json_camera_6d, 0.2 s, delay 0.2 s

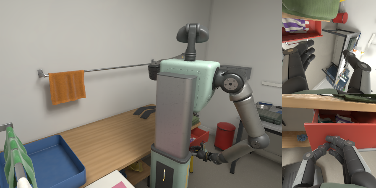R 418 461 1392, -51 3 86, 82 -30 49, 0, tips 0 -6 145, 23 0 143, 0 9 148, -23 4 146. L 479 131 1428, 53 55 65, 54 -80 24, 79, tips 0 49 145, 23 -48 147, 0 -48 147, -23 -48 147. Base. Camera 1550, 1 -95 -30
{"right": {"position": [0.418, 0.461, 1.392], "rotation": [-0.275, -0.953, -0.129, 0.817, -0.302, 0.491], "gripper": 0.000, "thumb": [0.000, -0.006, 0.145], "index": [0.023, 0.000, 0.143], "middle": [0.000, 0.009, 0.148], "ring": [-0.023, 0.004, 0.146]}, "left": {"position": [0.479, 0.131, 1.428], "rotation": [-0.653, -0.232, 0.721, 0.545, -0.805, 0.235], "gripper": 0.079, "thumb": [0.000, 0.049, 0.145], "index": [0.023, -0.048, 0.147], "middle": [0.000, -0.048, 0.147], "ring": [-0.023, -0.048, 0.147]}, "base": [0.000, 0.000, 0.000]}

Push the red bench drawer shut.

{"right": {"position": [0.382, 0.450, 1.427], "rotation": [-0.275, -0.954, -0.123, 0.812, -0.299, 0.501], "gripper": 0.000, "thumb": [0.000, -0.004, 0.143], "index": [0.023, 0.003, 0.146], "middle": [0.000, 0.005, 0.146], "ring": [-0.023, 0.005, 0.146]}, "left": {"position": [0.478, 0.131, 1.429], "rotation": [-0.653, -0.232, 0.721, 0.545, -0.805, 0.235], "gripper": 0.079, "thumb": [0.000, 0.049, 0.145], "index": [0.023, -0.047, 0.147], "middle": [0.000, -0.048, 0.147], "ring": [-0.023, -0.047, 0.147]}, "base": [0.000, 0.000, -0.001]}
